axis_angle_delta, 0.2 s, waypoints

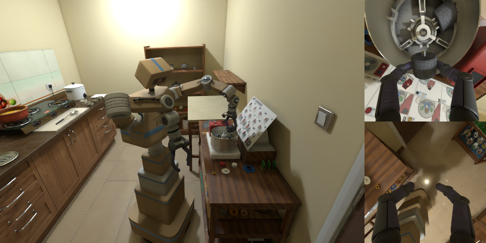R 399 -340 281, 31 -14 -94, -43 -90 -1, 45, tips 0 -31 146, 0 30 146. L 510 292 193, 1 1 -100, -80 60 0, 43, tips 0 28 144, 0 -31 146. Base. Camera 682 -916 822, -39 81 -43, 91 42 -4

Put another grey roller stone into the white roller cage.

right position: 0.0 0.0 0.0; thumb: 0.0 0.0 0.0; index: 0.0 0.1 0.0
left position: 0.0 0.0 -3.3; rotation: 0.18 -0.87 -0.45 0.1; gripper: 2.8; thumb: 0.0 -4.4 -2.6; index: 0.0 6.3 -4.7
base: 0.0 0.0 0.0
